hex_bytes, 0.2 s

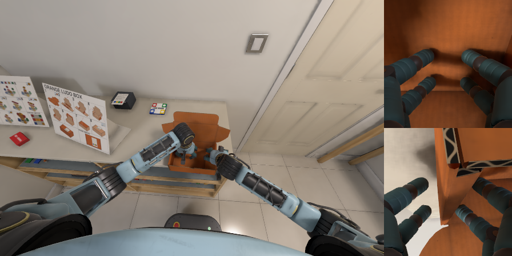R 115 598 309, -7 77 64, -99 -10 2, 46, tips 19 -29 131, 19 34 131, -19 17 131, -19 -29 131. L -27 627 319, 2 99 11, -99 0 12, 29, tips 18 22 131, 19 -23 131, -19 -23 131, -19 23 131. Base. Head 4 52. Camera 1447, 0 78 62, 100 0 0

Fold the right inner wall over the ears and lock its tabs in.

7E67E58118E26F47EFC6580085F7F18007787EE8007797D08008867E4801804800800800800AAF80080D805800800800800800800800800800800800800800800
